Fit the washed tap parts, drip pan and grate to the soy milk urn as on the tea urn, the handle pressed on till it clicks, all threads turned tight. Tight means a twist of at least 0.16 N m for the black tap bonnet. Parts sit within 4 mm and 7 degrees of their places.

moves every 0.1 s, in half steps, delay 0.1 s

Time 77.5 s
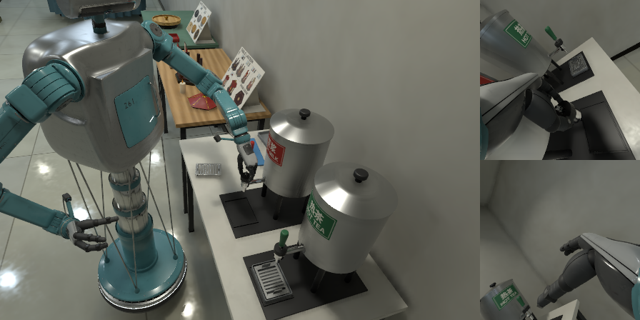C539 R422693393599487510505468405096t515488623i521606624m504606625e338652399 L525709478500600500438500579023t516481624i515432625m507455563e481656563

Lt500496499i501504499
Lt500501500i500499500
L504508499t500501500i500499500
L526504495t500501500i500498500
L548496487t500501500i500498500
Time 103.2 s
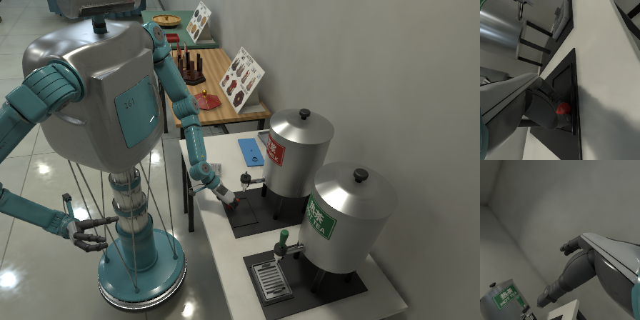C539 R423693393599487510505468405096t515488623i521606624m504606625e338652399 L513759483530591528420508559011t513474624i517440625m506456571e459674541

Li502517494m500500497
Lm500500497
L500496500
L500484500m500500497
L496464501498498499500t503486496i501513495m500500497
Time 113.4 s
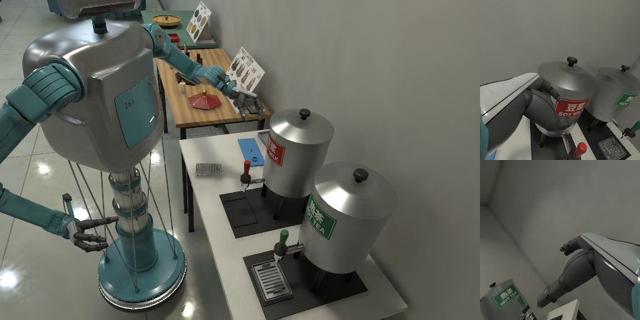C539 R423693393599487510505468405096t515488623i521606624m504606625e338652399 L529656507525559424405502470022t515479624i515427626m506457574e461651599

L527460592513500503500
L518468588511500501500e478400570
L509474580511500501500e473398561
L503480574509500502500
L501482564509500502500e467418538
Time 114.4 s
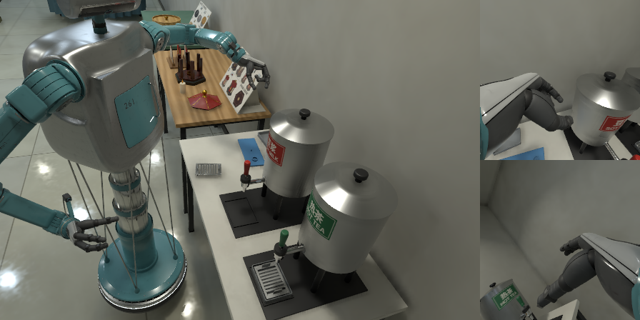C539 R423693393599487510505468405096t515488623i521606624m504606625e338652399 L534643545523572435404505471022t515479624i515427626m506457574e446627619

L497468596511500503500
L497466596513500503500
L496464594513500503500
L498464592511500501500
L499470579509500502500
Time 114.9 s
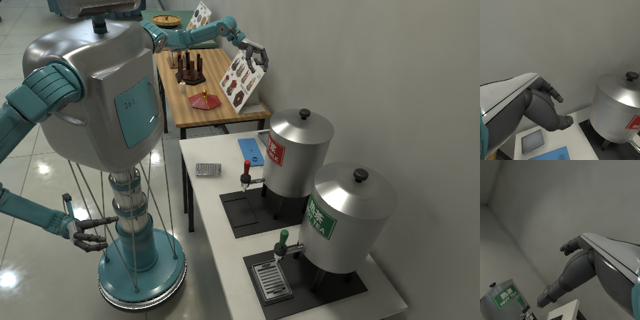C539 R423693393599487510505468405096t515488623i521606624m504606625e338652399 L533636568522579442404506471022t515479624i515427626m506457574e440633619

L498478561
L499486534
L499494513
hold
hold
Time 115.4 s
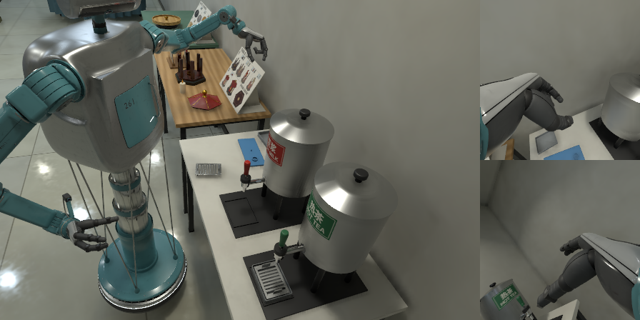C539 R423693393599487510505468405096t515488623i521606624m504606625e338652399 L532631581521581445404506472022t515479624i515427626m506457574e440633619

L502502499
R500506500 L502506499
R500516500e496516509 L500516500e505520497
R500526500e493528512 L500526500e509540494
R500534500e492536510 L500534500e512552492
R500540500e496540509 L502542499e512556491
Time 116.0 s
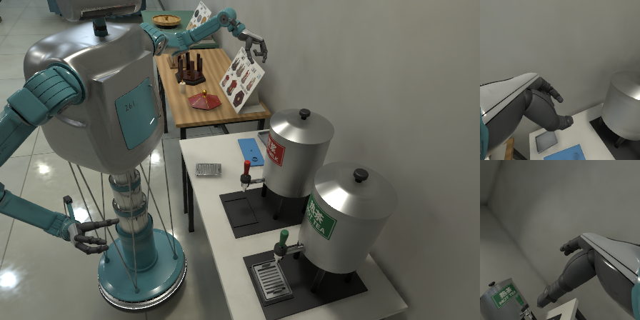C539 R423696393599487510505468405096t515488623i521606624m504606625e337656401 L533634581521581445404506472022t515479624i515427626m506457574e440637618

R500550500e501546512 L502550499e508562490
R500554500e504550514 L500554500e505562488
R500548500e503546510 L500550500e506556492
R500546500e500542506 L500546500e508554492
R500544500e499542504 L500542500502500501500e509552494
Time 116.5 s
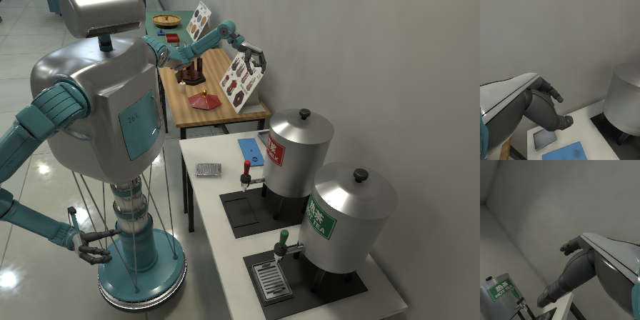C539 R423710393599487510505468405096t515488623i521606624m504606625e338670404 L533648581521581445404506472022t515479624i515427626m506457574e442656615

R500544500e501542504 L500544500e509552494
R500544500e501540504 L502544499500500500500e506552492
R500542500e501538504 L500542500e506552492
R500538500e501538502 L500540500e507548494
R500542500e501538504 L500542500e507550494
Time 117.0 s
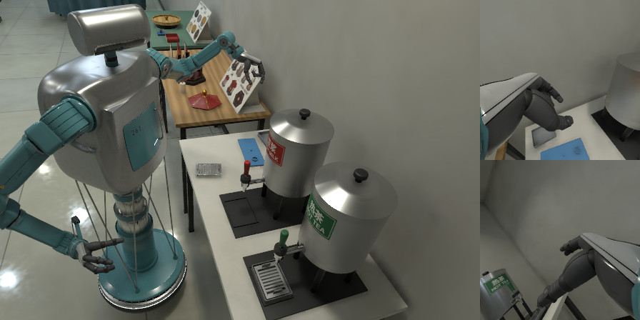C539 R423722393599487510505468405096t515488623i521606624m504606625e338681405 L533660581521581446404506472022t515479624i515427626m506457574e444670614

R500542500e501538504 L500542500e507550494
R500542500e503540503 L500542500e509550494
R500544500501500502500e503540503 L502544499e509552494
R500546500e503540503 L502546499e508552492
R500544500500500500500e505540505 L500544500e506552492
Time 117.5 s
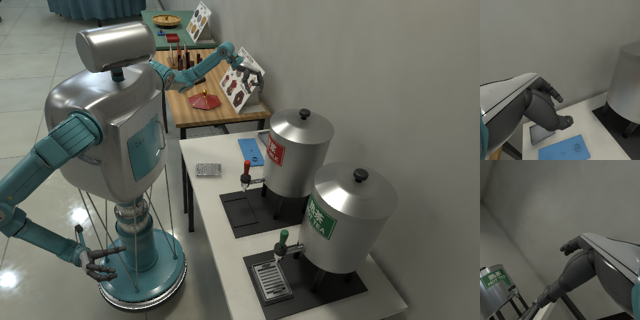C539 R423733393599488510506469405096t515488623i521606624m504606625e339692406 L533671581521581446404506472022t515479624i515427626m506457574e446684612

R500538500e505538503 L498540501e507548494
R500540500e505540503 L500540500e509550494
R500544500e505540505 L500544500e509552494
R500544500e505540505 L500544500e508552492
R500542500e505540505 L500542500e508550492
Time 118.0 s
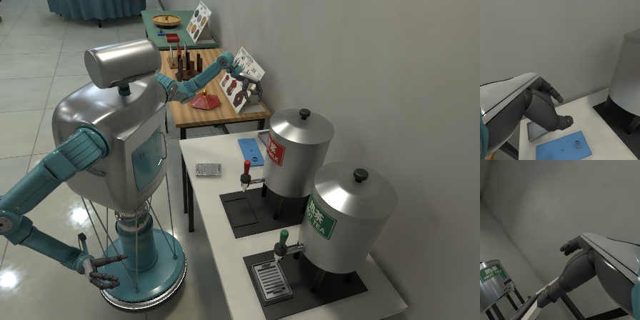C539 R423744393599487510505469405096t515488623i521606624m504606625e340702407 L533683581521581446404506472022t515479624i515427626m506457574e448698610

R500542500e506540507 L500542500e508550492
R502542499e506540507 L500542500e510550491
R500536500e503536505 L500536500e512548492
R500528500e501528502 L498526501e515542496
R500518500e501520504 L498516501e512530497
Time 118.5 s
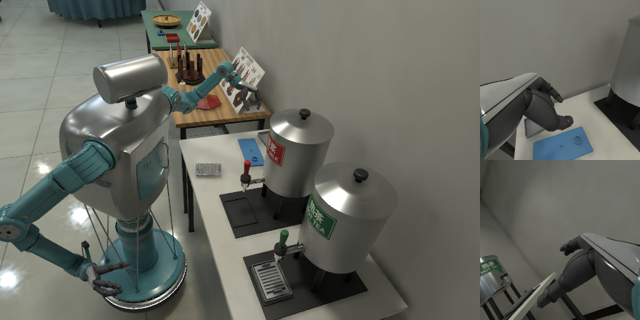C539 R423754393599487510505468405096t515488623i521606624m504606625e341710408 L533692581521581446404506471022t515479624i515427626m506457574e450708608

Re500510506 Le505514497
R498502501499500498500
hold
hold
hold
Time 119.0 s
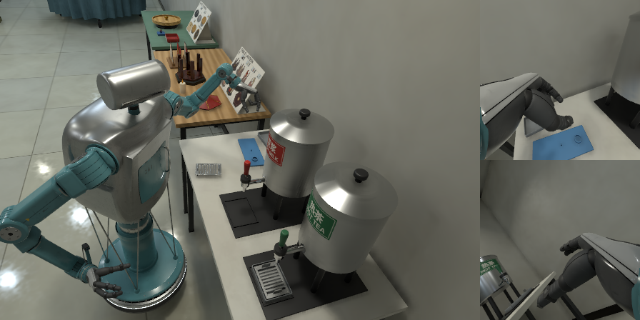C539 R422756393599486510505468405096t515488623i521606624m504606625e341713409 L533694581521581446404506472022t515479624i515427626m506457574e452712607

hold
Lt500501500i500498500
Lt500511501i500486499m499498508
Lt498530499i500468495m498481529
Lt499544492i502454486m497442539
Lt500543483i503460483m499420523
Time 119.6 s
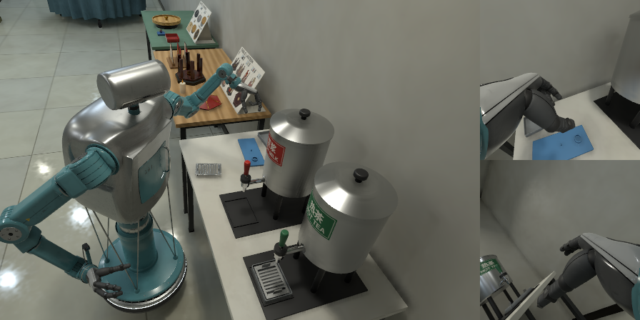C539 R422756393599487510505468405096t515488623i521606624m504606625e341713409 L533694581521581446404506472043t514491625i515412625m505453587e452712607

Lt499528485i503476487m500438504
Lt498514489i504489493
Lt501506495m500488495
Lt502503496
L501506504t502495504i501504504m500502503
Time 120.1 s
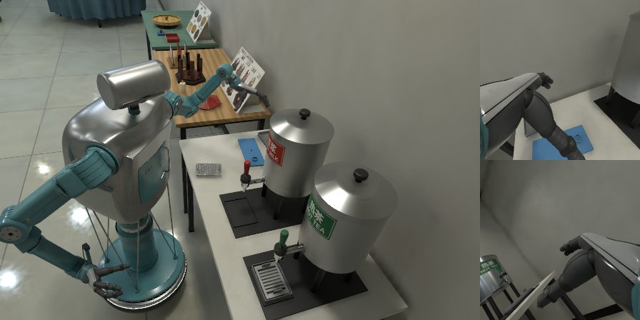C539 R422756393599487510505468405096t515488623i521606624m504606625e341713409 L533694581521581446404506472096t514536608i521370607m504372609e452712607

L508522514t501487510i501510509m500511509
L518544522t500488509i500512510m500512510
L533566516502500499500t500491506i500513509m500511508
L544578503504500499500t500495503i500508505m500505504
L551580482t500497502m500504502
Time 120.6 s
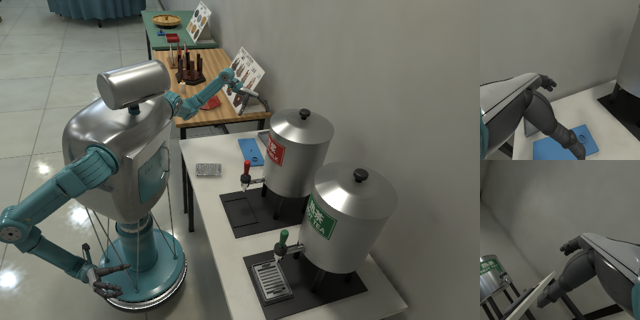C539 R422756393599487510505468405096t515488623i521606624m504606625e341713409 L538705585521582446404506472096t515523617i521385619m504384620e450716605

L552578463504500501500m500501500
L552572449t500503498i500504502m500503501
L555566442504500499500i500501500m500501500
L555566442504500499500t500498500m500499500
L556566460504498499500t500493503i500503501m500501500
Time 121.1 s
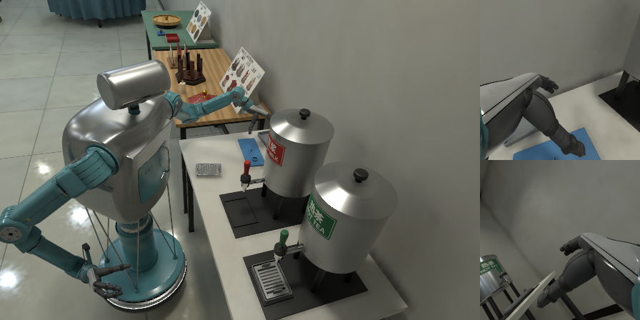C539 R422756393599487510505468405096t515488623i521606624m504606625e341713409 L552725573520584449404506473096t515523617i521389621m504387621e455720600

L552566500504498499500t500498501i500499500m500499500
L543558542504500499500t500498501i500501501m500502501
L527540576504500499500t500503498i500498499m500499500
L514524596504500501500t500501500
L503514603504500501500m500499500
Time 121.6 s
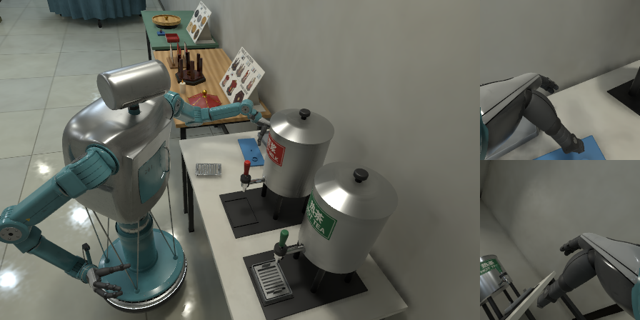C539 R422756393599487510505468405096t515488623i521606624m504606625e341713409 L562738579520585452404507473096t515519619i521389621m504387622e459720599

L499508604506498500500
L497504602
L497504602504500501500
L497506602506500500500
L497508602
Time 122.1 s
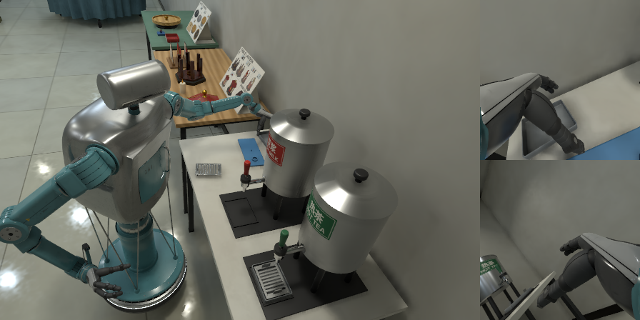C539 R422756393599487510505468405096t515488623i521606624m504606625e341713409 L562741609519587455404507473096t515520619i521388620m504386622e462712604

L498512598504500501500
L500516585504500501500
L504522559
L503522534
L502514516
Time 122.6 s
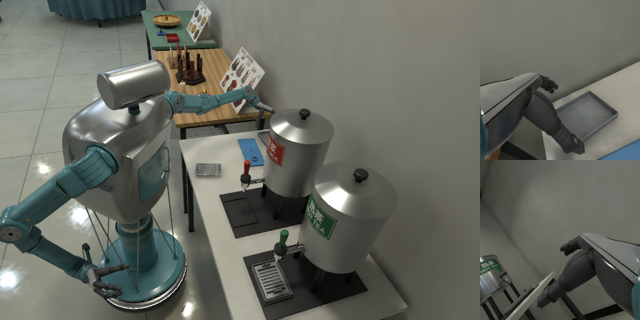C539 R422756393599487510505468405096t515488623i521606624m504606625e341713409 L562745630519588457404508474096t515520619i521388620m504386622e472704605

hold
hold
L502500499502500499500
L501502498
L503512489502498499500
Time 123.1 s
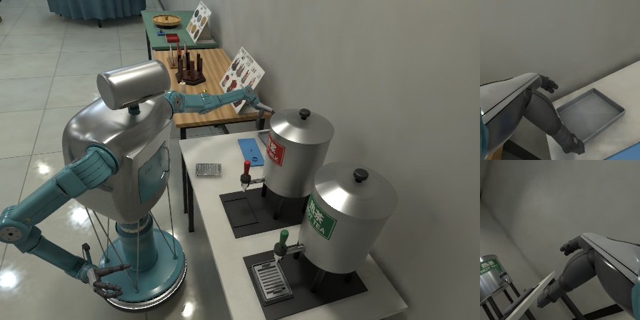C539 R422756393599487510505468405096t515488623i521606624m504606625e341713409 L562746631519589458404508474096t515520619i521388620m504386622e472704604

L506524478
L509534471501498502500
L510536468501496502500
L511534470
L510528475
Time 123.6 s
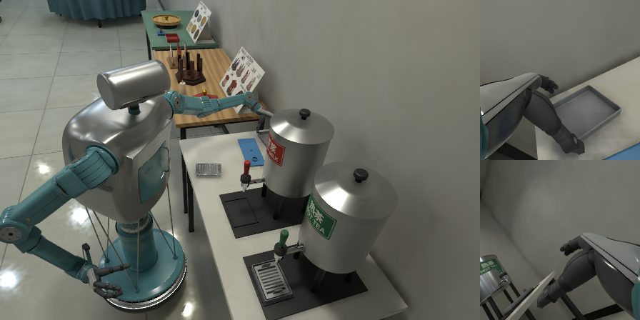C539 R422756393599487510505468405096t515488623i521606624m504606625e341713409 L564754625519589459404508471096t515520619i521388620m504386622e470710602

L509522481
L507516486
L504510491
hold
hold
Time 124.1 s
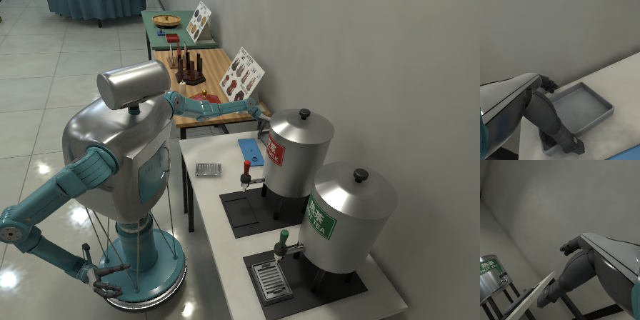C539 R422756393599487510505468405096t515488623i521606624m504606625e341713409 L566758621519589459405508471096t515520619i521388620m504386622e471712600

hold
Lt500498502m500514504
Lt501489505m500519503
Lt502487504m499518502
Lt503483504m499516501
Lt502484502m499516501
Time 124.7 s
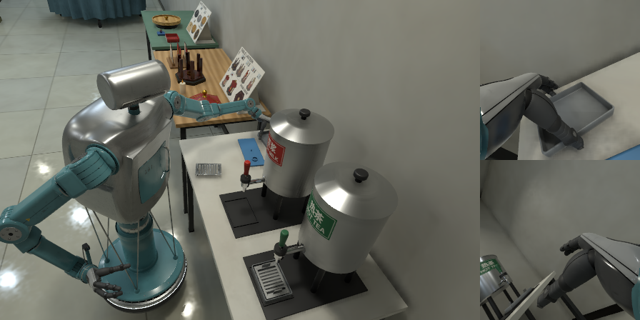C539 R422756393599487510505468405096t515488623i521606624m504606625e341713409 L566758621519589459405508471096t516512623i521388620m503401625e471712600

Lt501484502m500517500
Lt501479502m501518499
Lt501472502
Lt501466502
hold
